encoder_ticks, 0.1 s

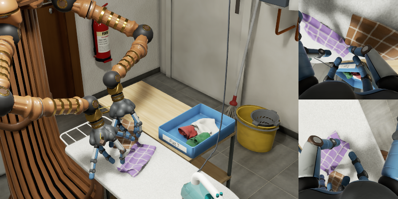R joints 62 83 -124 125 39 -63 -85, 586 -291 941, 37 -4 -93, -90 23 -37, 39, tips 0 -45 179, 146 0 157, 0 14 179, -146 0 157. L joints 22 67 -107 112 40 -78 85, 580 -95 949, 35 -14 -92, -90 20 -38, 39, tips 0 14 179, 139 0 161, 0 -45 179, -35 0 179. Torso joints 483. Base. Camera 1269 -1575 2124, -32 80 -52, 93 36 -2
2756,2997,633,3469,2491,1328,1075,39,0,-45,179,146,0,157,0,14,179,-146,0,157,2298,2810,832,3319,2505,1158,3014,39,0,14,179,139,0,161,0,-45,179,-35,0,179,483,0,0,2048

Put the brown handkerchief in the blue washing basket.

2751,3021,657,3472,2560,1327,1063,39,0,-45,179,146,0,157,1,14,179,-146,0,157,2301,2833,844,3332,2564,1151,2985,39,0,14,179,140,0,160,0,-44,179,-35,0,179,483,0,0,2048
